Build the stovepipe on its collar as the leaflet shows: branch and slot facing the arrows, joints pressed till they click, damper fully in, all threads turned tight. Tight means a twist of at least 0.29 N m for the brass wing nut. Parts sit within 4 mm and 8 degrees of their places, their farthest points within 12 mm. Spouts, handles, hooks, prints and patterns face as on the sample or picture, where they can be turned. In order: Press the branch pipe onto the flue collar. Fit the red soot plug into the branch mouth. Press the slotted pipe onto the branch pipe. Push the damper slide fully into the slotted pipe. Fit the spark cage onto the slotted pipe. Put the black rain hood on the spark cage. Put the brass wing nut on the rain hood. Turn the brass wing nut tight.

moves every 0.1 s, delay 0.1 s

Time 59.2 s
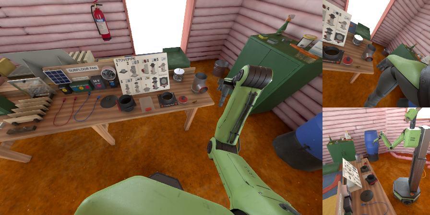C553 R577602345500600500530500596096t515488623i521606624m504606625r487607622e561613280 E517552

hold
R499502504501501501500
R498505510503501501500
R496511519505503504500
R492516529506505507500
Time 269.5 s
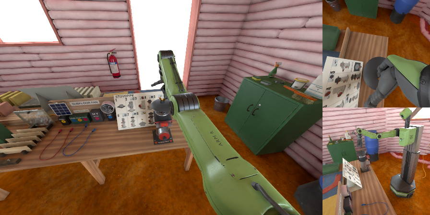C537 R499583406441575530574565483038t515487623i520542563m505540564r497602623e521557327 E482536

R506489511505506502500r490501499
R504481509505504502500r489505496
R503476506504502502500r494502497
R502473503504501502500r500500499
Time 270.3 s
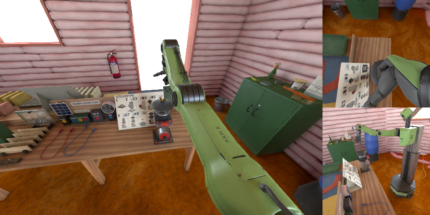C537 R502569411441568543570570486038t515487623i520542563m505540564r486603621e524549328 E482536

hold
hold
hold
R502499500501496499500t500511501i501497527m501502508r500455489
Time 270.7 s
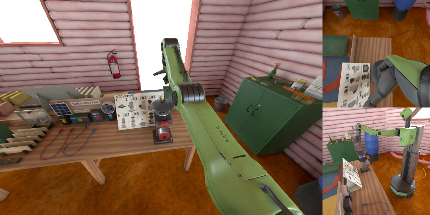C537 R502568411440568543570570486038t515487623i520542563m505540564r488603622e523548328 E482536

R506498502503492498500t500503501i500514554r502436456
R512498504505486495500t500498500i497551558r503449448
R516498504507480493500i496563533m500502504
R519496504509476491500i495546506r501499486
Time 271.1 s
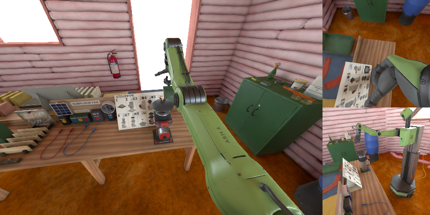C537 R505567412438569537574567501052t515490624i519571626m506542572r490539576e525550328 E482536

R521496504510475489500i497522496r500500494
R521495503510475488500r500501496
R520496502510475487500
R519496500510475486500
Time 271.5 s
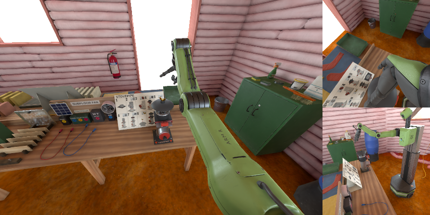C537 R515566413439576523576549542071t515488623i515606624m506543574r490540567e532558330 E482536

R520496500510476485500
R520496499510477484500
R520496498510477483500
R518497498509478482500
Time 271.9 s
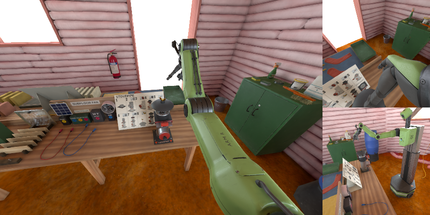C537 R524564412452586516565523572071t515488623i515606624m506543574r490540566e536565330 E482536

R518497497509479481500
R518497497508479480500
R518497496508480479500
R517497496507482480500
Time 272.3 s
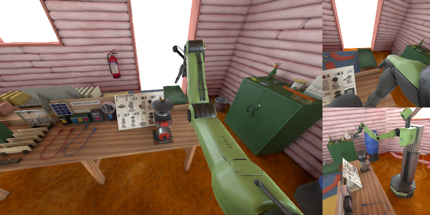C537 R533563411474595516543497590072t515488623i515606624m506543574r490540566e541570329 E482536

R514498496506484482500
R510498498504488486500
R506498499503493491500
R503499499501497495500
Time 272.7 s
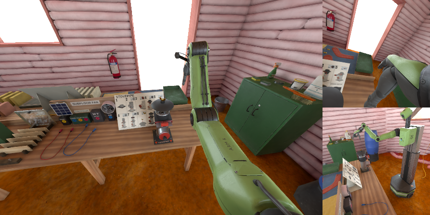C537 R538563410492598519524483596072t515488623i515606624m506543574r490540566e543574329 E482536

R501500499500499498500
R500500500500500500500
R499500500
hold
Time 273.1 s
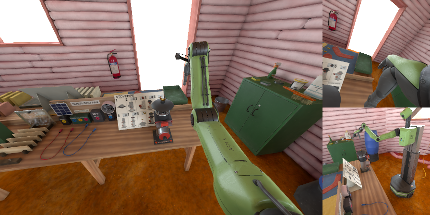C537 R538563410493598520523483596072t515488623i515606624m506543574r490540566e543574329 E482536

hold
hold
hold
hold
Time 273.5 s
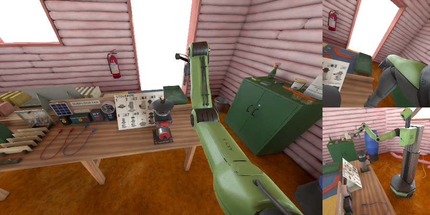C537 R538563410493598519523483596072t515488623i515606624m506543574r490540566e543574329 E482536

hold
hold
hold
hold
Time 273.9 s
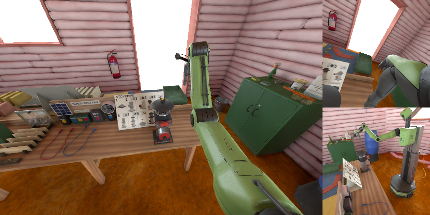C537 R538563410493598519523483596072t515488623i515606624m506543574r490540566e543574329 E482536

done
